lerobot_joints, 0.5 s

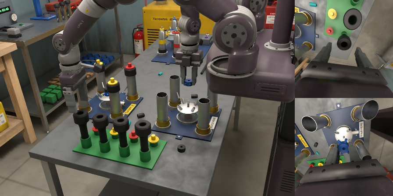R joints -38 15 40 124 -9 0 -43, 243 -47 183, 0 0 -100, -100 1 0, 31. L joints 6 46 29 57 0 47 0, 559 246 194, 0 0 -100, -11 99 0, 74. Torso joints 860. Base. Camera -17 951 681, 36 -80 -48, -93 -37 -6
{"right_j1.pos": -38.1, "right_j2.pos": 15.3, "right_j3.pos": 40.4, "right_j4.pos": 124.0, "right_j5.pos": -9.0, "right_j6.pos": 0.2, "right_j7.pos": -42.6, "right_grip.pos": 33, "left_j1.pos": 6.5, "left_j2.pos": 46.4, "left_j3.pos": 29.4, "left_j4.pos": 57.2, "left_j5.pos": -0.2, "left_j6.pos": 46.8, "left_j7.pos": 0.1, "left_grip.pos": 79, "t1.pos": 860.2, "forward.pos": 0.0, "left.pos": 0.0, "turn_left.pos": 0.0}

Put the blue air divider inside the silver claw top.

{"right_j1.pos": -38.4, "right_j2.pos": 9.9, "right_j3.pos": 59.6, "right_j4.pos": 109.4, "right_j5.pos": -4.8, "right_j6.pos": 0.9, "right_j7.pos": -46.4, "right_grip.pos": 28, "left_j1.pos": 6.5, "left_j2.pos": 46.8, "left_j3.pos": 27.4, "left_j4.pos": 59.1, "left_j5.pos": -0.2, "left_j6.pos": 46.6, "left_j7.pos": 0.1, "left_grip.pos": 79, "t1.pos": 857.6, "forward.pos": 0.0, "left.pos": 0.0, "turn_left.pos": 0.0}
